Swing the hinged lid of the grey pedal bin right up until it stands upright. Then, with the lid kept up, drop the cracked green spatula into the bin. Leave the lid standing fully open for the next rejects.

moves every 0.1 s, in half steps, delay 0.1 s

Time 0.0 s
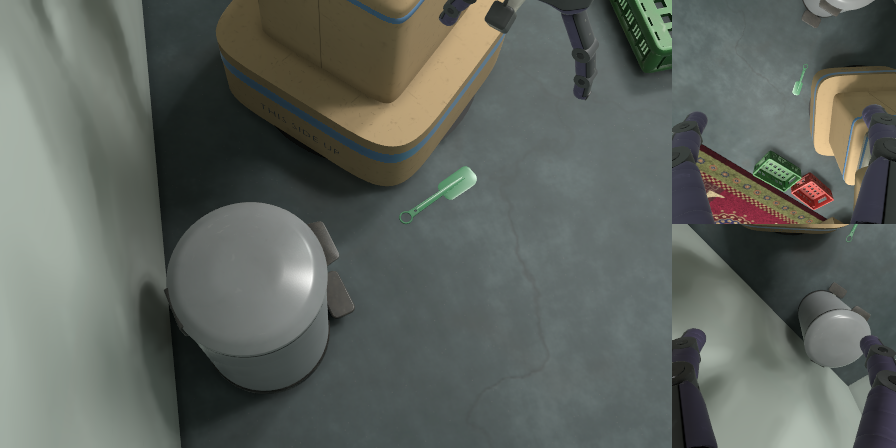C568 R454661411500600500582500442126t500426646i500574647e442593468 L544645354500600500418500557126t500575646i500426647e541582409

R500498503 L500498503
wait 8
L500500503t500499500i500501500
L493512505497502502500t500488500i500512500
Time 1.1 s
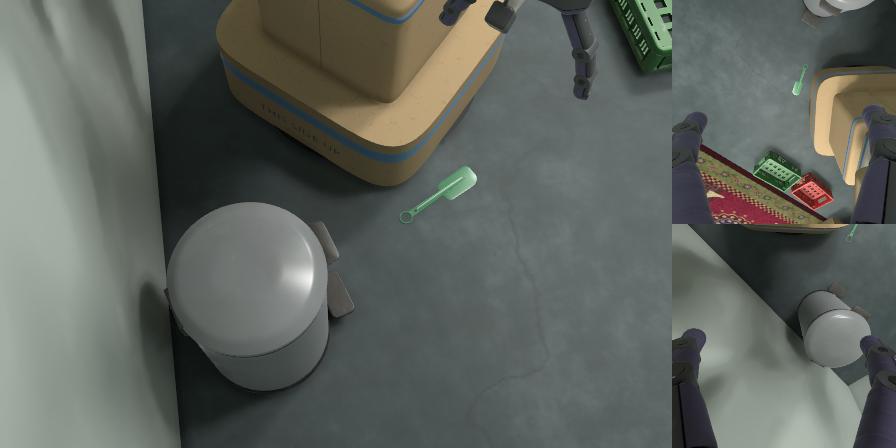C568 R454661411500600500582500442126t500426646i500574647e442593468 L544645354500600500418500557126t500574646i500426647e540582409

L486530505495506506500i500512500e466508511
L475552506491510509500t500489500i500511500e458510520
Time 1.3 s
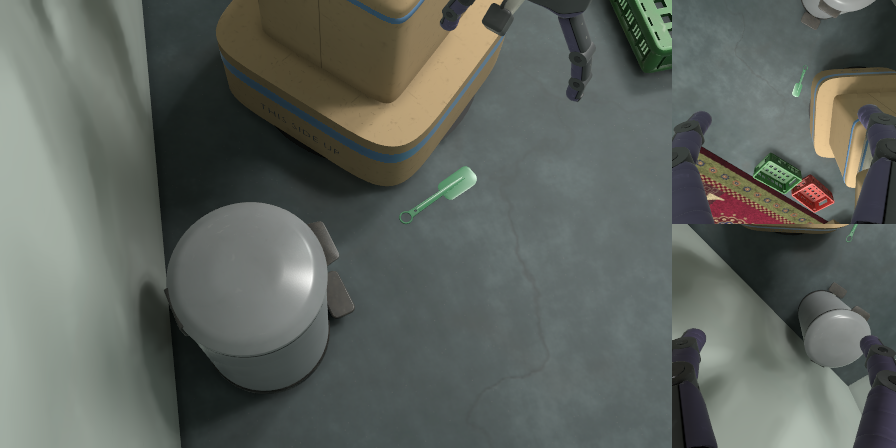C568 R454661411500600500582500442126t500426646i500574647e442593468 L542649354498600498419499559112t500565646i500436647e537583411

L470572506491512511500t500493500i500511500e447520515
L465584505489514512500t500494500i500511500e441530502
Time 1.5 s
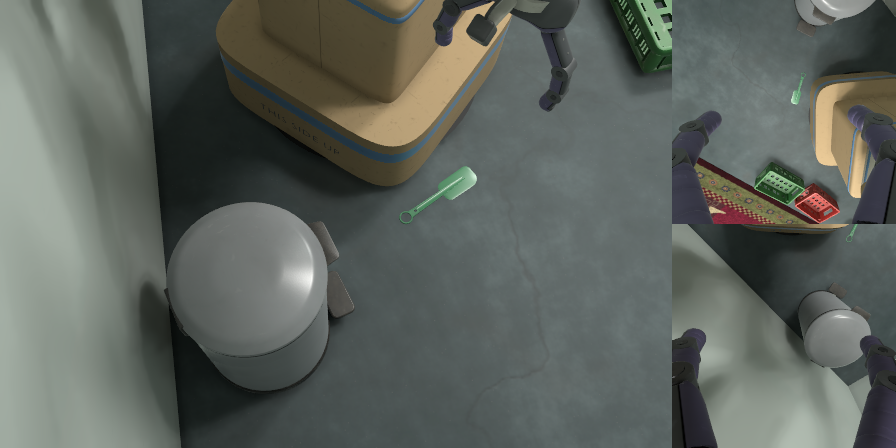C568 R454661411500600500582500442126t500426646i500574647e442593468 L539657354493600496422498563103t500560646i500441647e531585413

L462590505486514515500t500495500i500511500e442536497
L460592506486514515500t500495500i500511500e450538491
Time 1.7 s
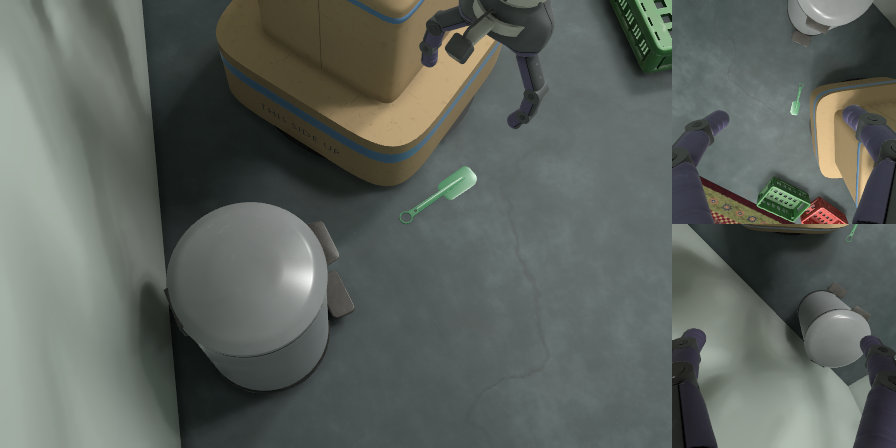C568 R454661411500600500582500442126t500426646i500574647e442593468 L535667354488599492426497567092t500556646i500448647e525588412

L459594507486516515500t500493499i500511495e457540484
L459592507486516515500t500492499i500511491e470534477
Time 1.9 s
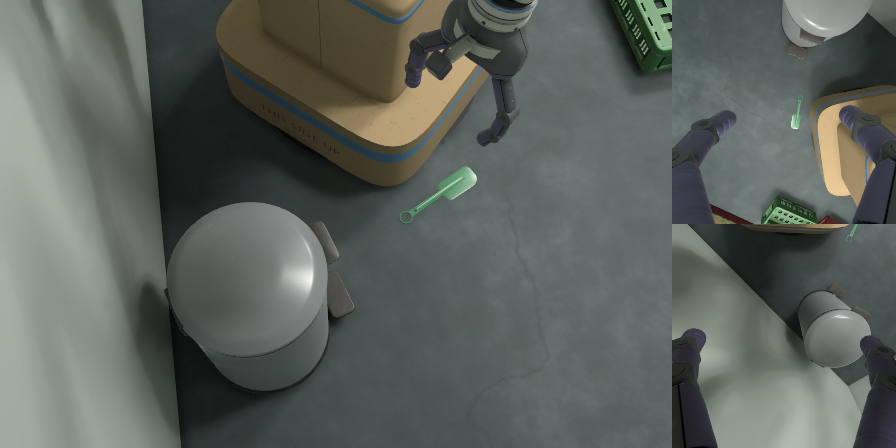C568 R454661411500600500582500442126t500426646i500574647e442593468 L530677354482598488430496571081t500553646i500455646e521592411

L459596507486516515500t500492500i500513485e477536467
L460596506486516515500t500492497i500511488e480542458
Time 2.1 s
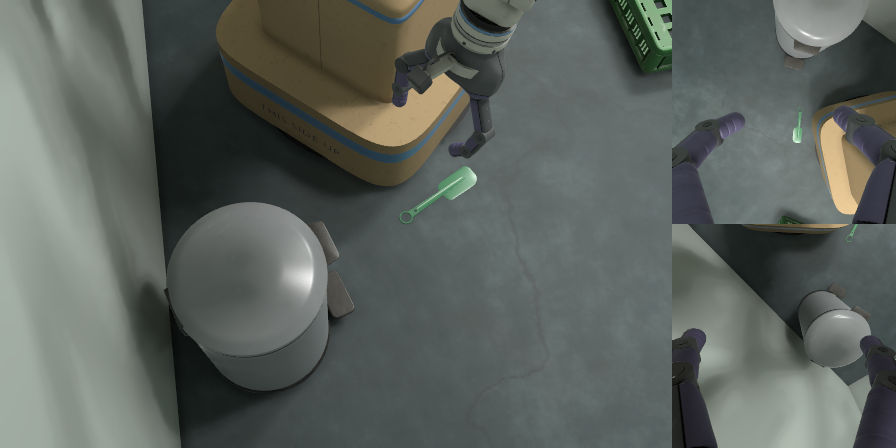C568 R454661411500600500582500442126t500426646i500574647e442593468 L525687354476596484434496575067t500547646i500464638e518596408

L460596506487516516500t500492494i500511493
L459592507487514516500t500492490i500510497
